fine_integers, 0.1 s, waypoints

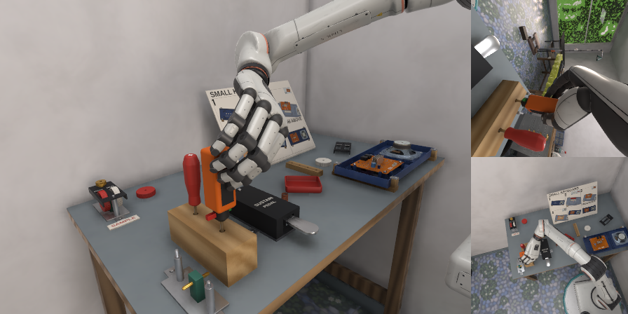R 428 519 183, 3 75 -66, -100 5 1, 36, tips 15 35 176, 30 91 177, 6 94 177, -17 93 173, -39 99 155. Camera 55 762 364, 77 -55 -33, -59 -80 -4
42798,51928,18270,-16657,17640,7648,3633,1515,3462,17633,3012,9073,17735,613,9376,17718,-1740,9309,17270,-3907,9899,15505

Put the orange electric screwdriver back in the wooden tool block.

42790,51860,18201,-16665,17650,7630,2394,1554,3401,17632,3014,9079,17736,612,9382,17718,-1745,9314,17272,-3905,9914,15507
